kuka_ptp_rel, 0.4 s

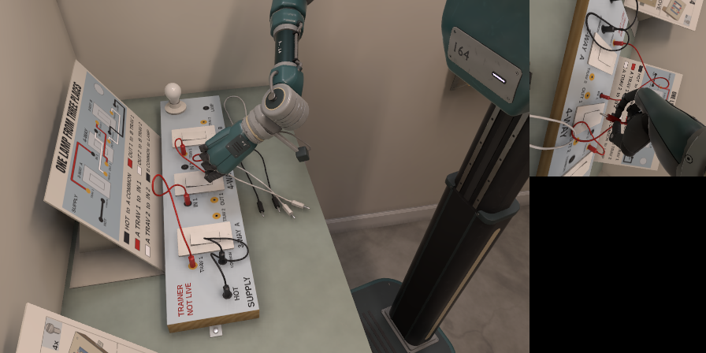R joints 37 62 -83 120 -8 -71 31, 449 -268 126, 31 -68 -66, 83 53 -17, 0, tips 18 35 106, 22 55 108, 7 45 63, -10 43 56, -22 42 51. Torso joints 899. Base. Camera 609 394 787, -28 -63 -72, -92 39 1

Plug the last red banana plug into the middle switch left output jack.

PTP_REL {A1 -2.91, A2 -6.41, A3 0.01, A4 -7.68, A5 -8.19, A6 -3.70, A7 11.17}
GRIP(0.0)
